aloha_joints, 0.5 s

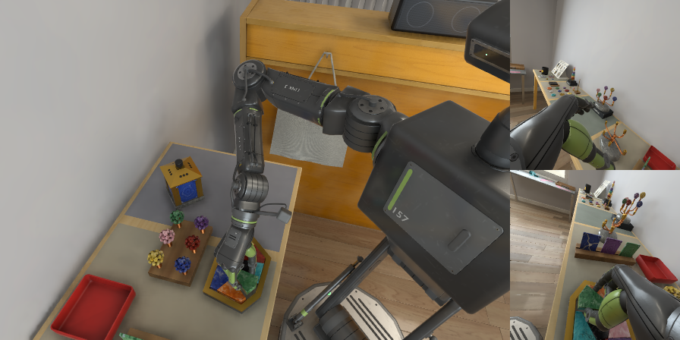R joints 80 74 -110 132 43 -33 64, 365 -180 55, -9 29 -95, 94 35 2, 19, tips 15 23 124, 15 69 125, 7 45 63, -10 42 56, -22 42 50. L joints 42 38 -17 142 34 -88 92, 462 135 345, 49 -68 -55, -87 -44 -24, 96, tips 15 12 123, 21 -106 124, 4 -106 125, -13 -107 122, -28 -104 102. Torso joints 457. Base. Camera 529 94 755, -38 -58 -72, -85 52 3
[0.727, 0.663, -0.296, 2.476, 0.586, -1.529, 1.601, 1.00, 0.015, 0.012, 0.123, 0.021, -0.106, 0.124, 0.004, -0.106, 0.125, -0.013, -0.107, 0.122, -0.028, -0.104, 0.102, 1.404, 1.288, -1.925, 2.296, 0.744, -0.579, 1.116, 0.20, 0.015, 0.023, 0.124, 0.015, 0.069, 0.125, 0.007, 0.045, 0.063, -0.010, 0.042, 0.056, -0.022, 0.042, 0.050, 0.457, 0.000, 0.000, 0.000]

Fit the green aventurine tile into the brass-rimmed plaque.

[0.727, 0.663, -0.296, 2.477, 0.586, -1.529, 1.601, 1.00, 0.015, 0.012, 0.123, 0.021, -0.106, 0.124, 0.004, -0.106, 0.125, -0.013, -0.107, 0.122, -0.028, -0.104, 0.102, 1.369, 1.267, -1.911, 2.300, 0.680, -0.609, 1.183, 0.04, 0.015, 0.036, 0.121, 0.017, 0.056, 0.122, 0.007, 0.045, 0.063, -0.010, 0.043, 0.055, -0.021, 0.041, 0.051, 0.457, 0.000, 0.000, 0.000]
